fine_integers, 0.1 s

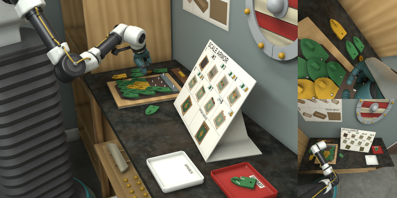R 435 -364 58, 17 -32 -93, 52 83 -19, 3, tips 18 34 107, 19 60 108, 6 44 74, -10 40 66, -21 39 60. Base. Camera -675 -1574 748, 61 66 -44, 72 -69 -4
43490,-36355,5832,7389,27642,-3961,305,1795,3392,10663,1854,6027,10812,578,4368,7393,-970,4034,6616,-2114,3880,5978,0,0,0

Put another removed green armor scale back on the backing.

46004,-31832,5313,7216,27061,-3124,311,1792,3402,10661,1803,6013,10830,572,4377,7413,-1012,4057,6551,-2128,3930,5938,-4,-6,0
